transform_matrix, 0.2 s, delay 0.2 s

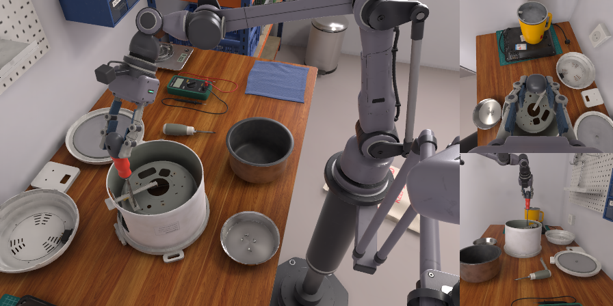R 502 230 349, 16 65 -75, 97 -23 0, 34. Camera 162 634 868, 18 -64 -75, -96 -27 0
matrix: 0.171 0.973 0.156 0.502 0.728 -0.231 0.645 0.230 0.664 0.003 -0.748 0.349; gripper: 0.034

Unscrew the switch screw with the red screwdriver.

matrix: 0.214 0.973 0.086 0.502 0.893 -0.231 0.387 0.231 0.396 -0.006 -0.918 0.343; gripper: 0.000
